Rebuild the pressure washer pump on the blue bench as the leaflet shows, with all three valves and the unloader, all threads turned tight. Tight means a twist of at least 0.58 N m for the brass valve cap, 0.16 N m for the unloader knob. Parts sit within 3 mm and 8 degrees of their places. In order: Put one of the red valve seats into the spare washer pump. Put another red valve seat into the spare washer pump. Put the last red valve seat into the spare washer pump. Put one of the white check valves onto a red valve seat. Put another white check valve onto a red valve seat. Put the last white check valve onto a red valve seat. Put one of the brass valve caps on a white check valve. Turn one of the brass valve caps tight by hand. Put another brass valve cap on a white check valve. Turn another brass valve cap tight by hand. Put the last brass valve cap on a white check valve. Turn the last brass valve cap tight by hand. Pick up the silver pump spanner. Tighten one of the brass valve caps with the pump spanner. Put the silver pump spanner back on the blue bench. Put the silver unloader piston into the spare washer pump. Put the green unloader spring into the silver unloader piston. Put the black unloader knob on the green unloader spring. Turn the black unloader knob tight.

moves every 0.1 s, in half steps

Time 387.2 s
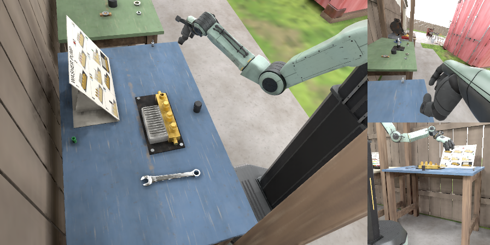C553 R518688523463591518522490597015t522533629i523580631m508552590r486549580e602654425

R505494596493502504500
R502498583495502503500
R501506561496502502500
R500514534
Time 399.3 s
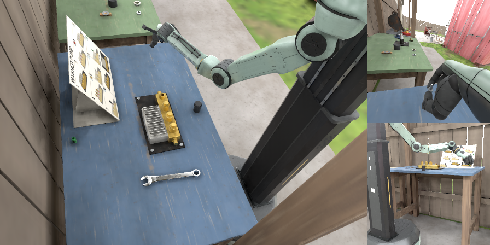C553 R484722550463590522528488595001t522540628i525567631m508553577r486551569e564679450

R514476401509510495500
R516478400507508496500
R516480400504506498500
R516482400500506500500
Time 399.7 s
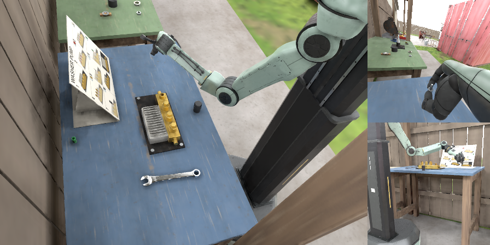C553 R487717528466589529534482592002t522540628i525567631m508554575r486552567e570688435

R517484402497504499500
R516486400496502500500
R516486400494502501500
R516488400492502502500
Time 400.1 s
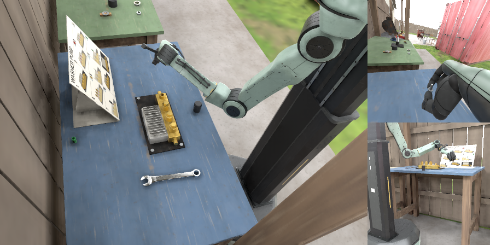C553 R490714509466590529536484592002t522540628i525567631m508554575r486552567e577693424

R516490400492502502500
R516492400493502499500
R516494400494502501500
R516496400494502501500
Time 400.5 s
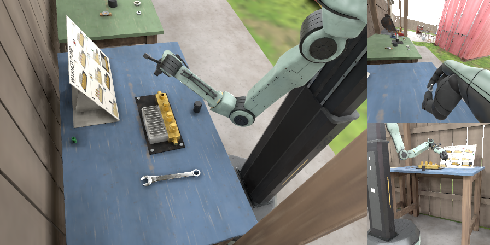C553 R495711484465590525538489592002t522540628i525567631m508554575r486552567e584696417

R517498402494502501500
R515500403494502501500
R514508410494502501500
R512516427496502500500
